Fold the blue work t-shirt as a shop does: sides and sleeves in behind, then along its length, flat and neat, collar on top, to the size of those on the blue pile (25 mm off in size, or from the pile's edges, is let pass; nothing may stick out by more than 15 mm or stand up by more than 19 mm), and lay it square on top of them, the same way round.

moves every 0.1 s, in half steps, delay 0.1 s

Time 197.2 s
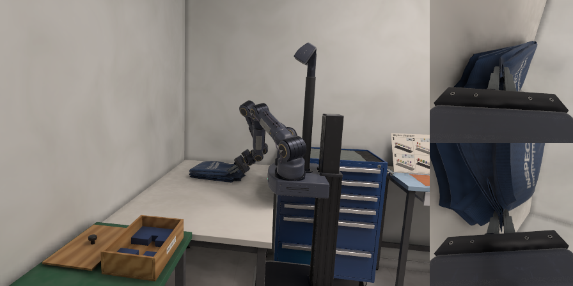C510 R545638821425559531442419513008e558533788 L528638767426559532443419515008e567533714

R507504495 L506502497
L506502497
R504500498 L505502496
L504500498
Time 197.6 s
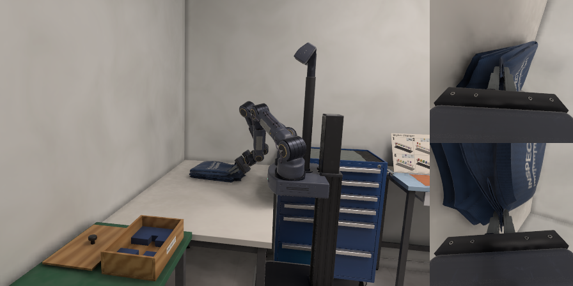C510 R546639821425559531442419513008e558534789 L529639767426559532443419515008e568534715

hold
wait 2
R500494500500500500504 L501496498500500500510
R498492499500500500509 L499494497500500500509
R497490498 L498492499
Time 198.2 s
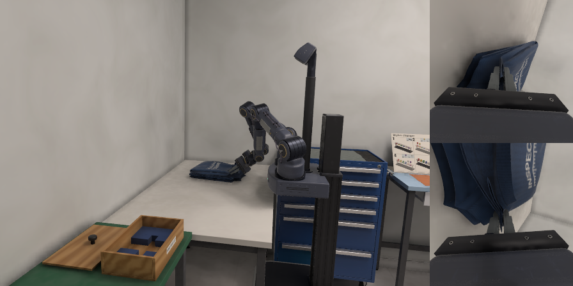C510 R546639821425559531442419513008e558534789 L529639767426559532443419515008e568534715

R497492498500500500518 L497492498500500500517
R498492499 L497490498
R498492499500500500508 L497490498500500500516
R498492499 L498492499
